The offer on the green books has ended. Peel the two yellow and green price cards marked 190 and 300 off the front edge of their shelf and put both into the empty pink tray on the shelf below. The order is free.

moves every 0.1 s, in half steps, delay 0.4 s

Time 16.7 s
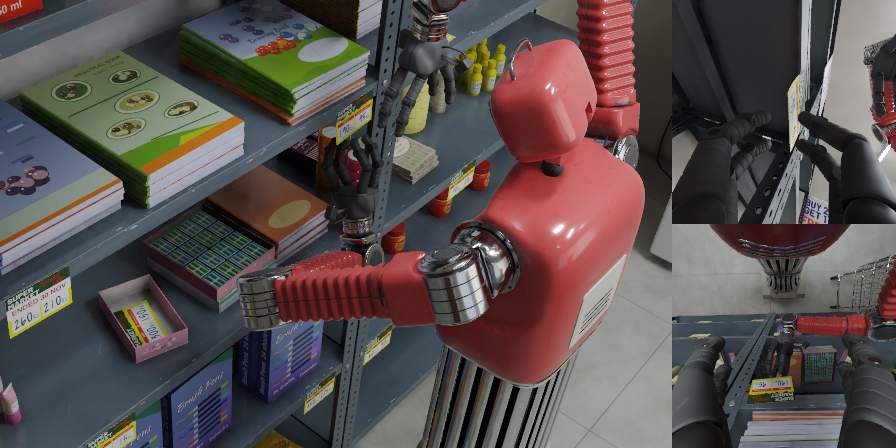C540 R558736611500600500435500424126t518426647i518574647m482574647r482426647e632674646 L533777642484411543576460448030t518523647i518477647m482477646r482523647e499800553

hold
hold
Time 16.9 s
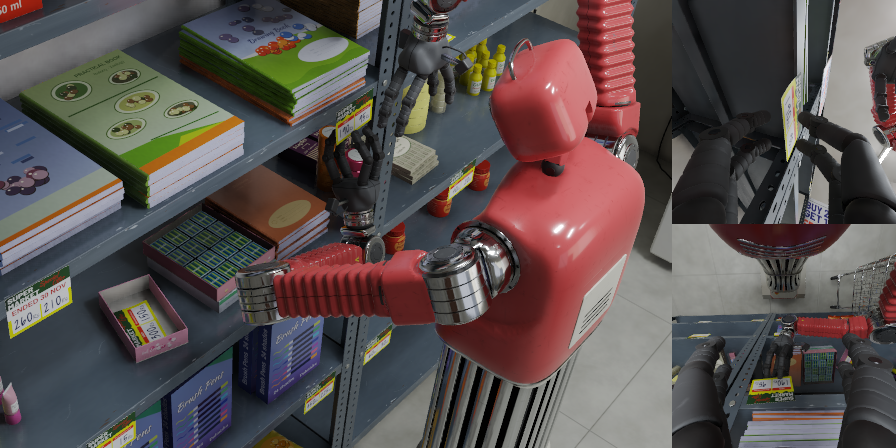C540 R558736611500600500435500424126t518426647i518574647m482574647r482426647e632674646 L533772642484411543576461448030t518523647i518477647m482477646r482523647e498797554

Lt500498500i500502500m500501500r500498500
Lt500495500i500506500m500504500r500495500
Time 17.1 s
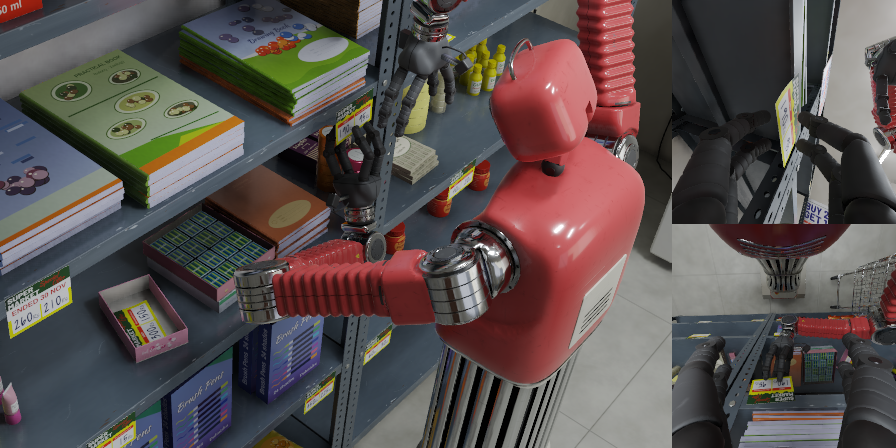C540 R558736611500600500435500424126t518426647i518574647m482574647r482426647e632674646 L533770642483411543576461448030t518523647i518477647m482477646r482523647e497796554

hold
Lt500495500i500506500m500504500r500495500
Lt500495500i500506500m500504500r500495500
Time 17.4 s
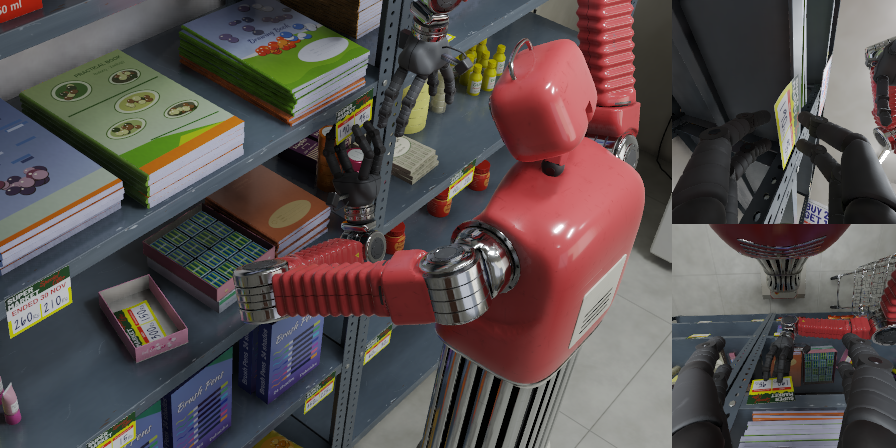C540 R558736611500600500435500424126t518426647i518574647m482574647r482426647e632674646 L533770642483411543576461448030t518523647i518477647m482477646r482523647e497796554

Lt500495500i500506500m500504500r500495500
Lt500495500i500506500m500504500r500495500
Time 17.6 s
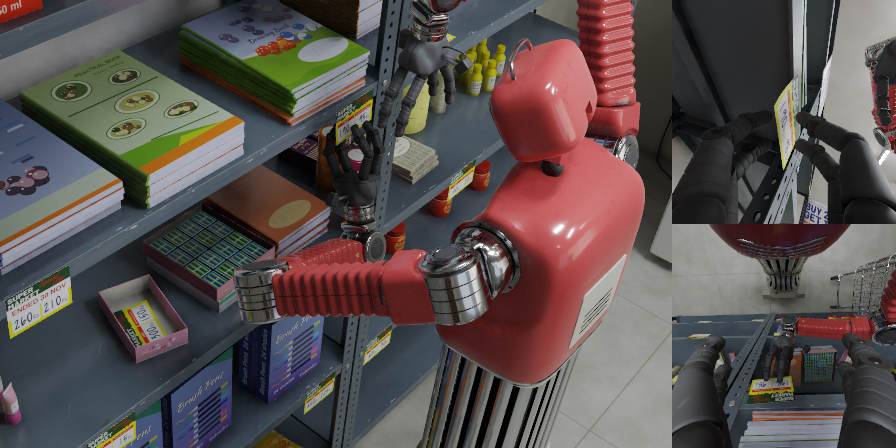C540 R558736611500600500435500424126t518426647i518574647m482574647r482426647e632674646 L533770642483411543576461448023t518519647i518480647m482479646r482520647e497796554

Lt500495500i500506500m500504500r500495500
Lt500495500i500506500m500504500r500495500
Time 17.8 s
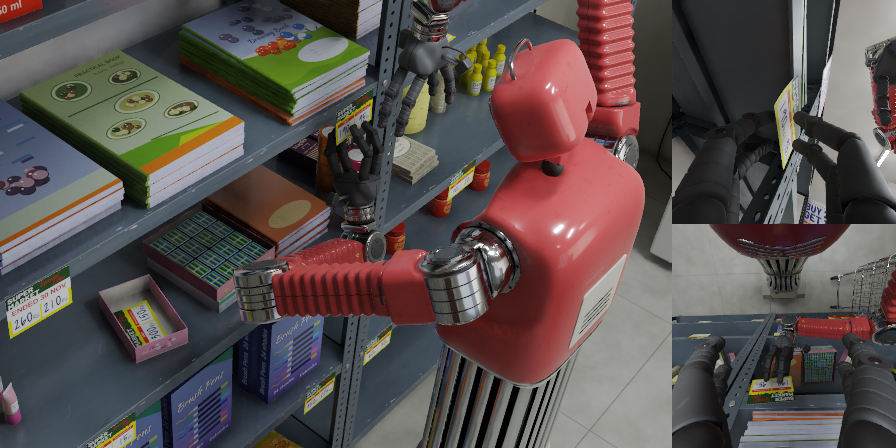C540 R558736611500600500435500424126t518426647i518574647m482574647r482426647e632674646 L533770642484411543576461448017t518517647i518483647m482481646r482518647e497796554

Lt500495500i500506499m500505500r500495500
Lt500495500m500505500r500495500
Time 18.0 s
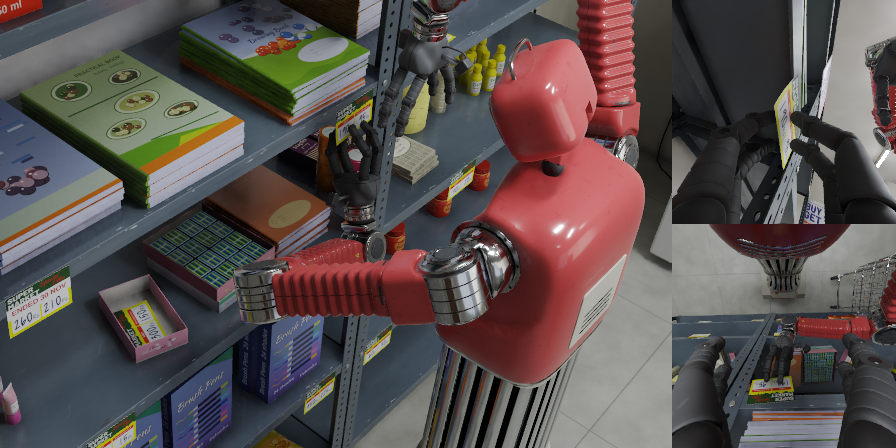C540 R558736611500600500435500424126t518426647i518574647m482574647r482426647e632674646 L533770642483411543576461448010t518513647i518487647m482484646r482515647e497796554

Lt500499500i500501499m500505500r500495500
Lt500501500m500505500r500496500
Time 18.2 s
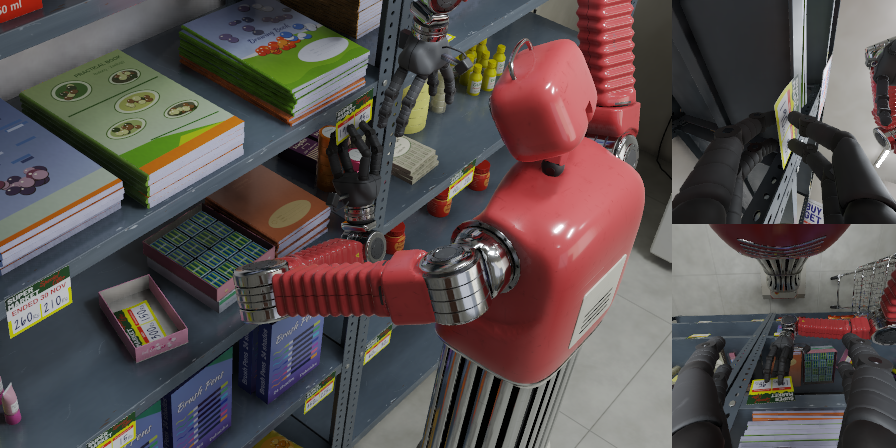C540 R558736611500600500435500424126t518426647i518574647m482574647r482426647e632674646 L533770642483411543576461448004t518510647i518490647m482486646r482512647e497796554

Lm500505500r500499499
Lt500492497i500511496m500509496r500489495
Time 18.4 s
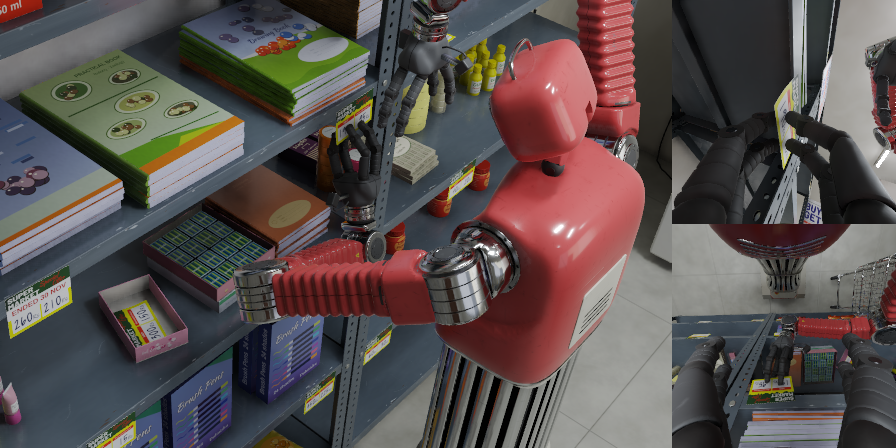C540 R558736611500600500435500424126t518426647i518574647m482574647r482426647e632674646 L533770642483411543576461448000t518508647i518493647m482489646r482509647e497796554

Lt500478488i500529483m500527483r500471482
Lt500468479i500542468m500540468r500457467
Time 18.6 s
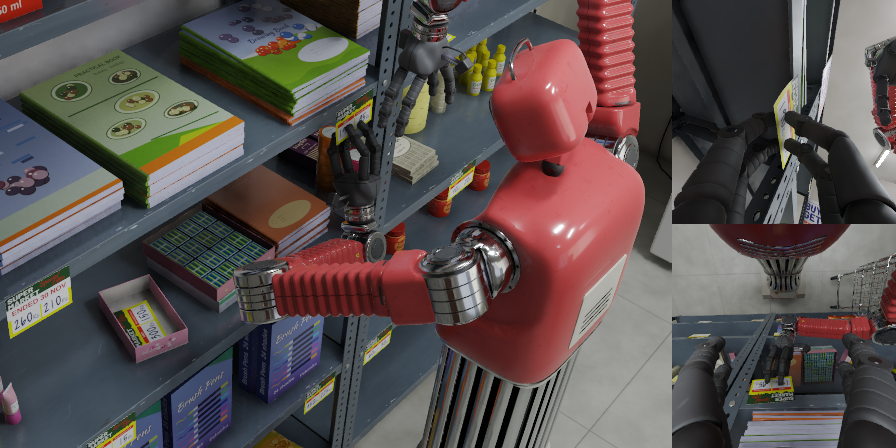C540 R558736611500600500435500424126t518426647i518574647m482574647r482426647e632674646 L533770642484411543576461448000t518508647i518492647m482491647r482507647e497796554

Lt500467475i500545461m500543462r500455461
Lt500469477r500456462
L504500497494500493500r500457463
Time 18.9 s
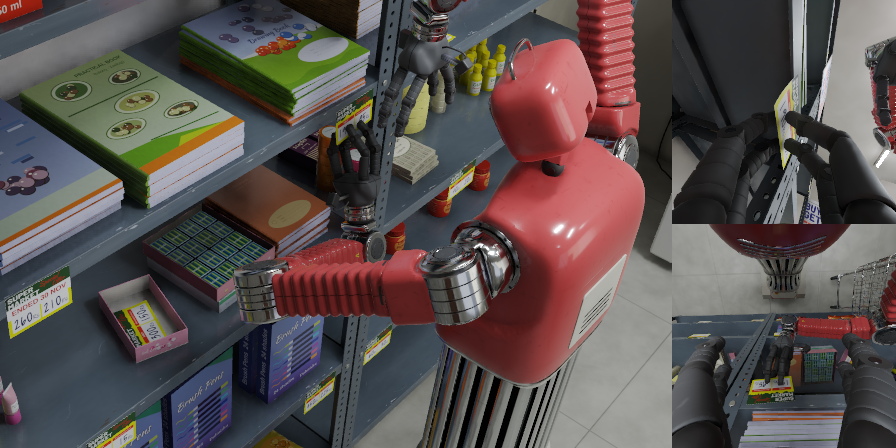C540 R558736611500600500435500424126t518426647i518574647m482574647r482426647e632674646 L533770642484411543576461448000t518508647i518493647m482493647r482507647e497796554

L508498493490500489500t500470479
L512498488484500482500
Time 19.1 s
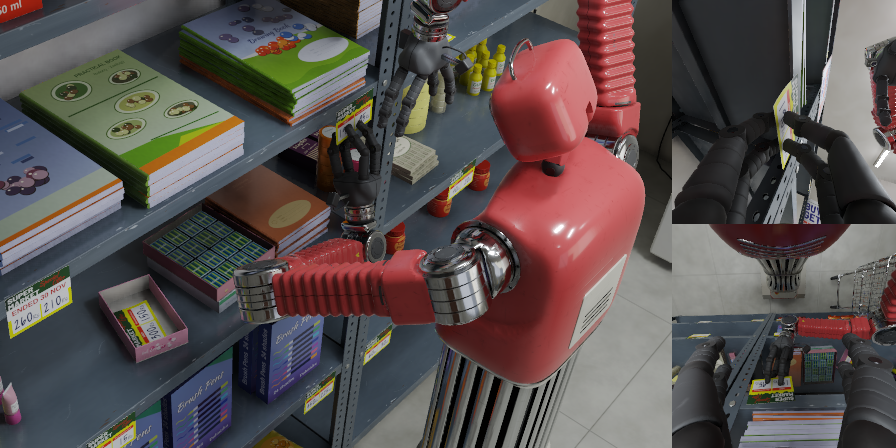C540 R558736611500600500435500424126t518426647i518574647m482574647r482426647e632674646 L533770642484411543576461448000t518504645i518494646m482494646r482505646e497796554

L513496486478500476500e499508484
L516494485477502474500
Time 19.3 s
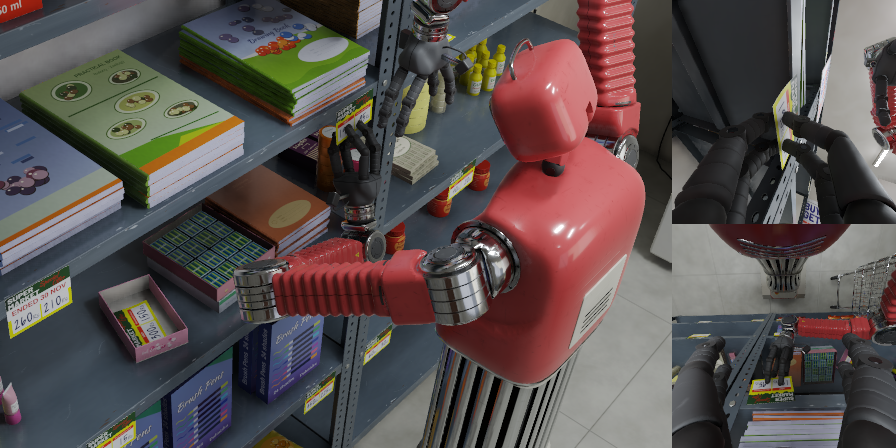C540 R558736611500600500435500424126t518426647i518574647m482574647r482426647e632674646 L533770642484411543576461448000t518504645i518494646m482494646r482504646e497796554

L519492482479502475500
L524492478480500477500
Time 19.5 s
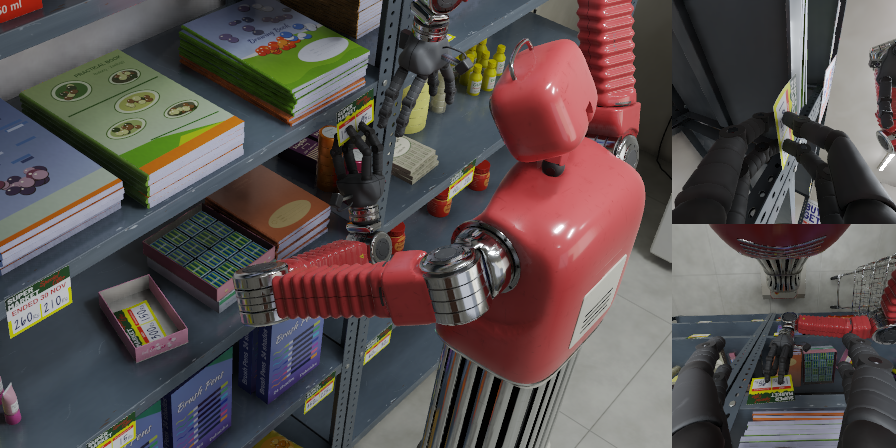C540 R558736611500600500435500424126t518426647i518574647m482574647r482426647e632674646 L534770641480414546574455449000t518504645i518494646m482494646r482504646e497797553

L525490474483500483500
L524494478488500488500
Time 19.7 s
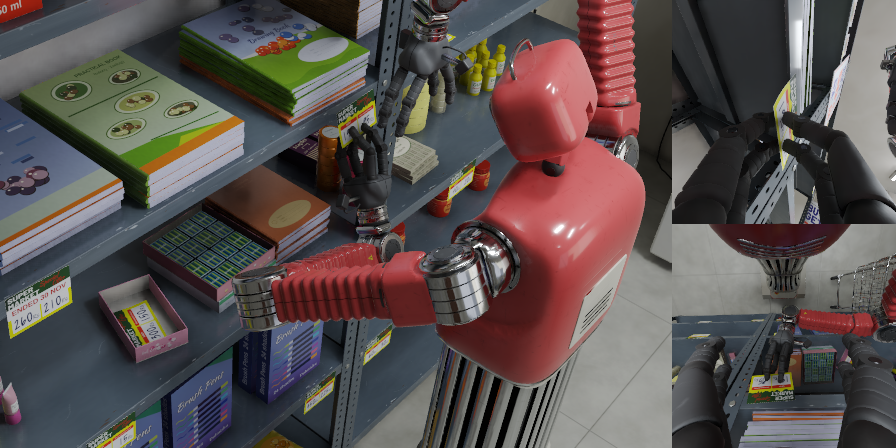C540 R558736611500600500435500424126t518426647i518574647m482574647r482426647e632674646 L536770640473420553569445452000t518504645i518494646m482494646r482504646e497798551

L518494484493500490500m500542465r500457464
L511496492
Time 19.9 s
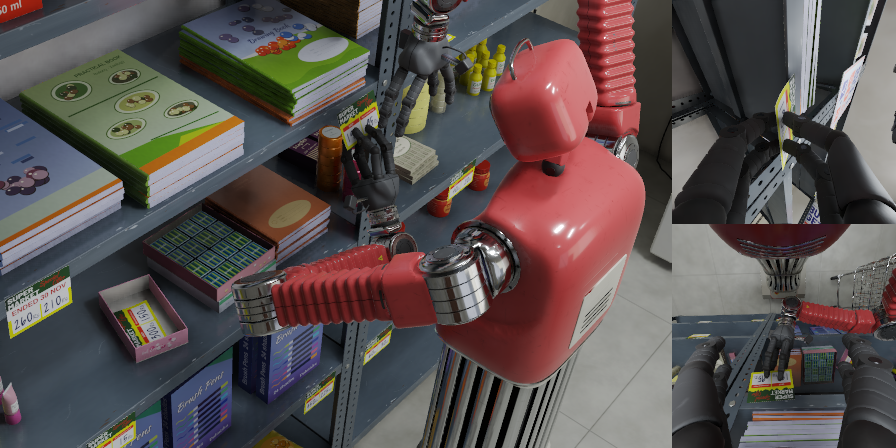C540 R558736611500600500435500424126t518426647i518574647m482574647r482426647e632674646 L538769638466427559563436456000t518504645i518494646m482494645r482504645e497799550

L506496496
hold
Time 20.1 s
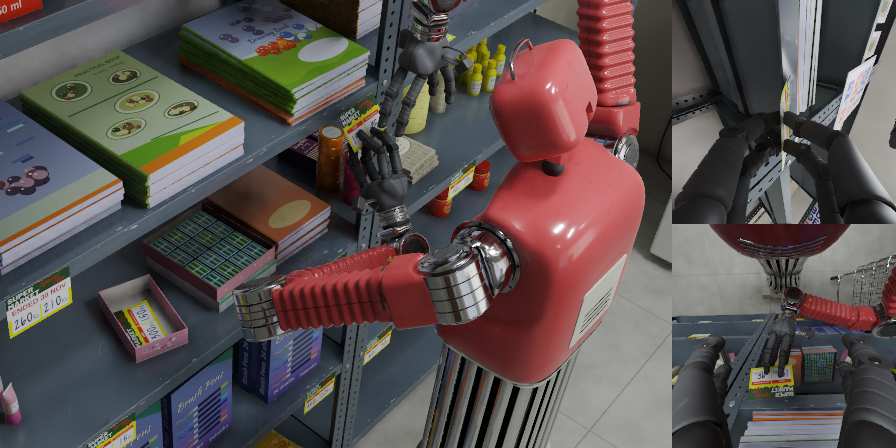C540 R558736611500600500435500424126t518426647i518574647m482574647r482426647e632674646 L540769635462433563559430460000t518504645i518495646m482495645r482504645e497801549

hold
L487508499499498493500e499500497
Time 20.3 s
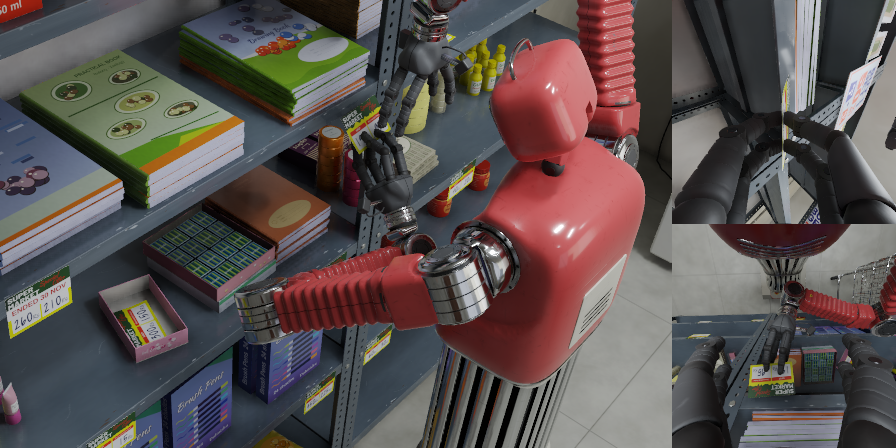C540 R558736611500600500435500424126t518426647i518574647m482574647r482426647e632674646 L542769634460435565556427462000t518504645i518495646m482495645r482504645e498802549

L469520496499494484500e501508489
L442536491499490473500e504520478
L420550487500486462500e505526465
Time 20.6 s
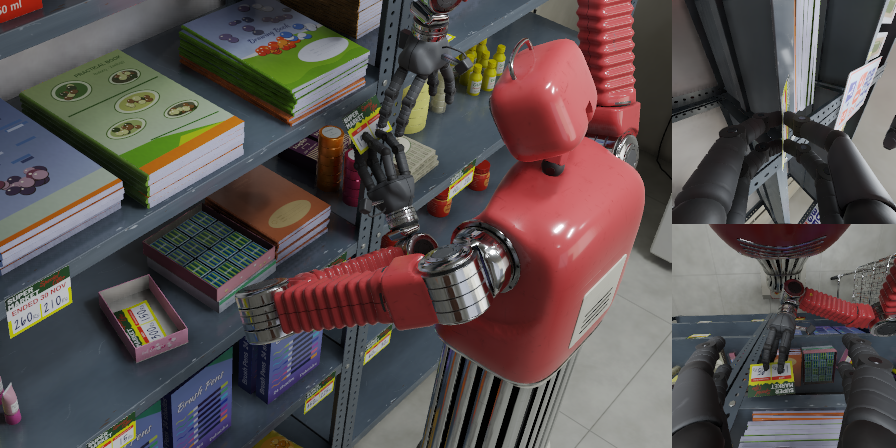C540 R558736611500600500435500424126t518426647i518574647m482574647r482426647e632674646 L542769634460435565556427462000t518504645i518495646m482495645r482504645e499803549

L402560483498482453500i500545460e504526458
L392562480496480447500i500546458m500544462r500459466
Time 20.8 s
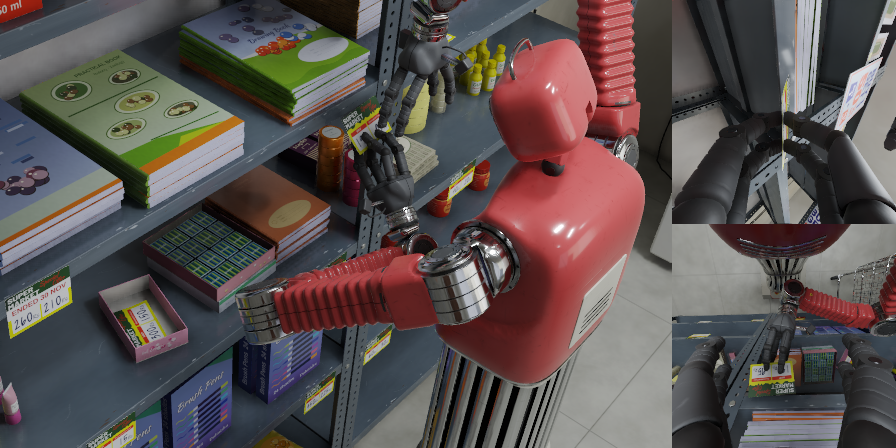C540 R558736611500600500435500424126t518426647i518574647m482574647r482426647e632674646 L541769634458436565555426462000t518504645i518495646m482495645r482504645e499803549

L396562471497480446500e515538441
L400558464496480447500e516536437
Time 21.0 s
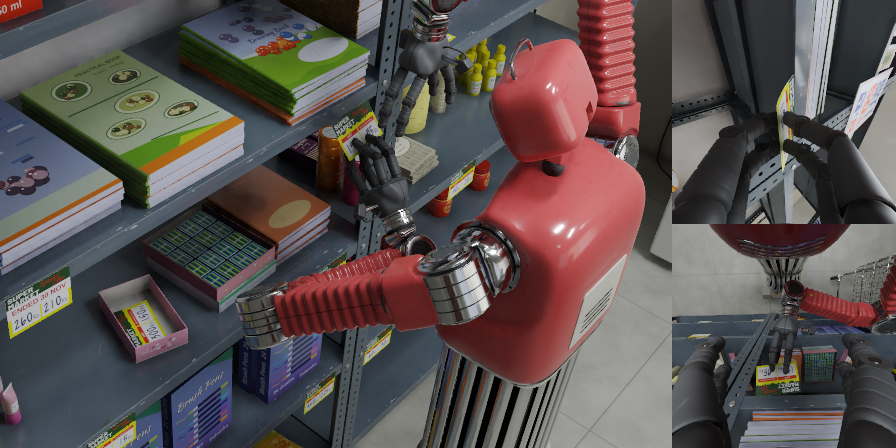C540 R558736611500600500435500424126t518426647i518574647m482574647r482426647e632674646 L536773633451440563550421463000t518504645i518494646m482494646r482505645e499804546

L397558456494478446500
L400554453494478446500
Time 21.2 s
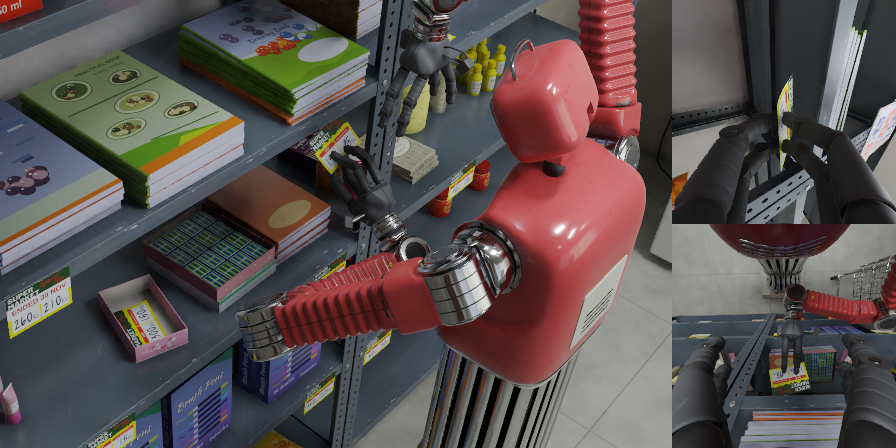C540 R558736611500600500435500424126t518426647i518574647m482574647r482426647e632674646 L525780631439449560538414466000t518503645i518494646m482493646r482503645e499807542

L398552450492478446500
L399550446492476446500
